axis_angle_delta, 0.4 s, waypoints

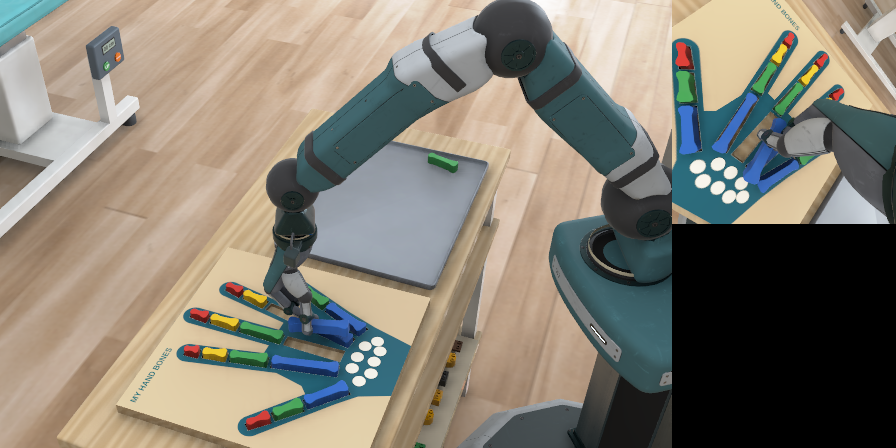R 529 -85 55, -49 35 -80, 65 -46 -60, 0, tips 48 46 119, 20 45 120, 5 41 64. Base. Camera 727 819 1001, -19 -75 -64, -97 25 0

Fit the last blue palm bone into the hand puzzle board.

position: 0.5 0.9 -0.3; rotation: 0.00 0.01 -1.00 9.1; thumb: -0.1 0.1 0.0; index: 0.0 -0.1 0.0; middle: 0.0 -0.1 0.0
base: 0.0 0.0 0.0
